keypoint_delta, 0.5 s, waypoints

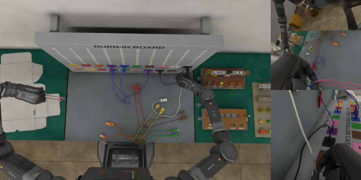R 299 1204 250, 0 59 80, -100 0 0, 0, tips 19 37 105, 19 52 107, 6 44 70, -10 40 62, -21 40 56. L -441 956 102, 17 94 29, -86 0 51, 0, tips 16 -42 107, 19 -51 108, 7 -45 63, -10 -43 56, -22 -42 51. Base. Camera 1275, 1 99 13, 100 -1 0

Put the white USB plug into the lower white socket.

R502497514502498500502498501t501517490i504484489m500500495r500500496l500501496 L500500501500500499500500499t504481487i504518486m500500500r500500500l501501501
